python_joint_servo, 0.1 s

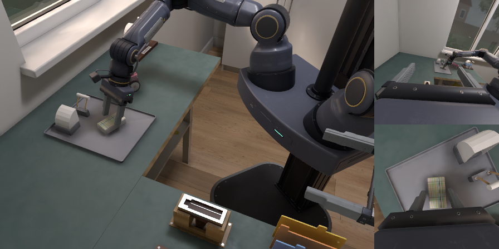R joints 49 68 60 88 92 -52 15, 595 -274 44, 35 14 -93, 35 -94 0, 56. L joints 65 11 14 110 63 91 54, 386 329 359, 57 -82 -7, -81 -57 15, 110. Torso joints 530. Camera 721 499 724, -34 -64 -69, -89 45 3
right.servo_j([0.863, 1.181, 1.051, 1.535, 1.601, -0.903, 0.264])
right.gripper.move(0.056)
left.servo_j([1.142, 0.185, 0.236, 1.912, 1.099, 1.588, 0.941])
left.gripper.move(0.110)
torso.move(0.530)

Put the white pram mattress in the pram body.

right.servo_j([0.863, 1.196, 1.034, 1.534, 1.579, -0.884, 0.281])
